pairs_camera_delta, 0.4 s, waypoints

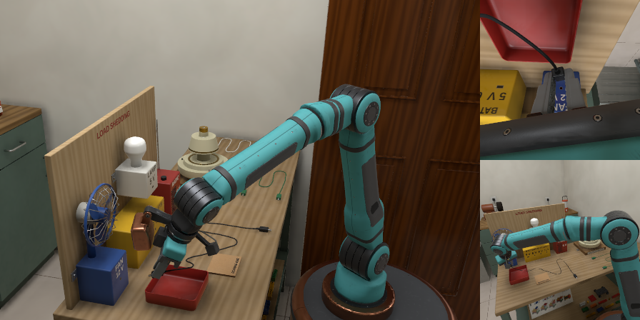R -195 262 1126, -47 77 44, 2 51 -86, 15. Camera 792, 3 -91 -40

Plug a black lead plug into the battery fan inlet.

position x=-36 y=+29 z=+12 rotation rx=-5.5 ry=+3.7 rz=+21.0 grip=-14
